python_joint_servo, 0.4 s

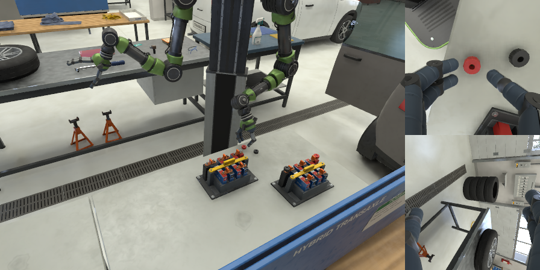R joints 61 5 126 0 -109 -1, 337 -672 389, 44 -76 -47, 24 -41 88, 126, tips 0 -75 146, 12 74 147, -12 74 147. L joints -43 -30 106 -39 -85 -75, 244 163 48, 0 0 -100, 57 82 0, 36, tips 0 27 146, 12 -26 146, -12 -26 146. Torso joints 841. Base. Camera 1377 127 911, -79 -14 -60, -20 98 3
right.servo_j([1.056, 0.087, 2.193, 0.000, -1.897, -0.010])
right.gripper.move(0.126)
right.move_thumb(0.000, -0.075, 0.146)
right.move_index(0.012, 0.074, 0.147)
right.move_middle(-0.012, 0.074, 0.147)
left.servo_j([-0.747, -0.524, 1.856, -0.688, -1.478, -1.307])
left.gripper.move(0.036)
left.move_thumb(0.000, 0.027, 0.146)
left.move_index(0.012, -0.026, 0.146)
left.move_middle(-0.012, -0.026, 0.146)
torso.move(0.841)
base.move(0.000, 0.000, 0.000)

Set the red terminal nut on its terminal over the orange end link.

left.servo_j([-0.748, -0.493, 1.768, -0.693, -1.460, -1.239])
